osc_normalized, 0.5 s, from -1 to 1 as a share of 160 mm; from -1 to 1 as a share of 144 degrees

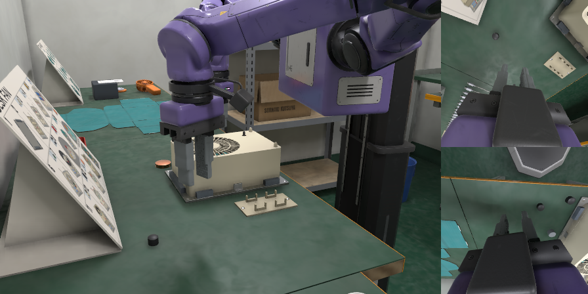R 327 -118 866, 0 -1 -100, -43 90 -1, 31. L 451 389 921, 0 -1 -100, -80 -60 1, 29. Base. Camera 508 963 1163, -16 -93 -32, -98 17 -1

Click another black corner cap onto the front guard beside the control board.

[-0.108, 0.284, -0.052, 0.000, -0.001, -0.117, 0.35, -0.019, 0.293, -0.016, 0.000, -0.002, 0.031, 0.37, 0.000, 0.000, 0.000]
